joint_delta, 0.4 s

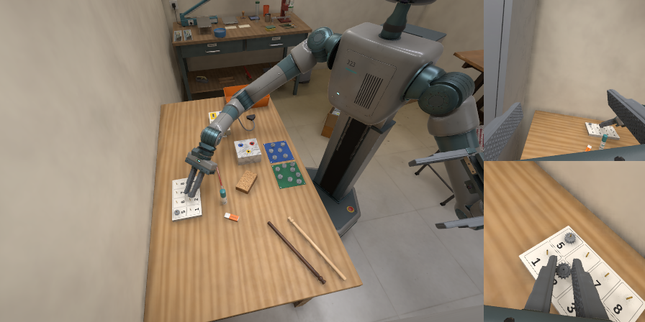R joints 45 30 -45 84 -144 59 19, 821 -204 74, 66 21 -72, 31 -95 0, 23. L joints -1 42 51 144 -90 69 18, 458 379 452, 86 -50 -7, -45 -82 34, 128. Torso joints 738. Base. Camera 932 338 864, -38 -53 -76, -80 61 -2

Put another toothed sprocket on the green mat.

R456582495692536551526496 L499499500500500500499500
